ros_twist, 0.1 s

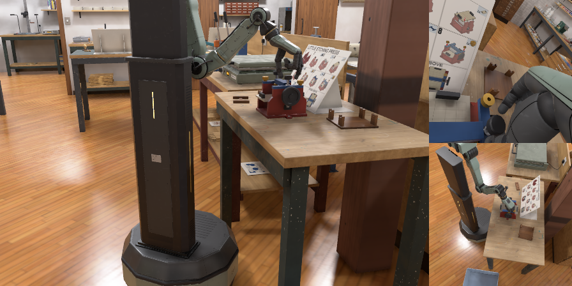R 101 -483 1059, 0 0 -100, 5 -100 0, 26, tips 19 25 149, 19 88 150, 8 53 89, -13 49 80. Base. Camera -1486 -824 1300, 87 37 -32, 39 -92 0

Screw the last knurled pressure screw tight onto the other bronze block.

twist: {linear: {x: -0.003, y: -0.009, z: 0.118}, angular: {x: 0.00, y: 0.00, z: 0.00}}
gripper: {position: 0.027}
thumb: {thumb_x: 0.000, thumb_y: 0.000, thumb_z: 0.000}
index: {index_x: 0.000, index_y: 0.000, index_z: 0.000}
middle: {middle_x: 0.000, middle_y: 0.000, middle_z: 0.000}
ring: {ring_x: 0.000, ring_y: 0.000, ring_z: 0.000}
cmd_vel: {linear: {x: 0.000, y: 0.000}, angular: {z: 0.00}}
